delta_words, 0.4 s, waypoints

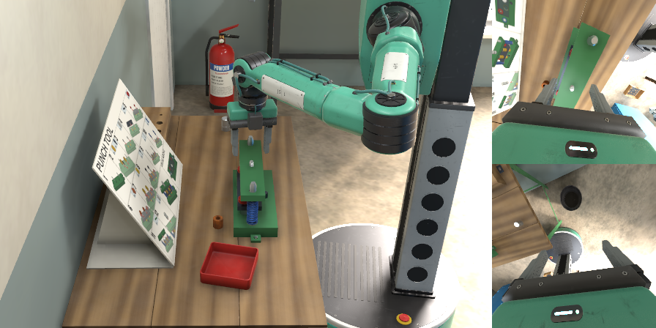R 37 626 2006, 0 100 0, 14 0 99, 110. L 26 804 1345, -1 100 1, 98 0 20, 66. Base. Camera 962, 1 53 85, 100 -2 0

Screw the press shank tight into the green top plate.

R left 1 tipaway 0 L left 18 up 10 away 97 ccw 30 tipright 1 close 23 B500500500
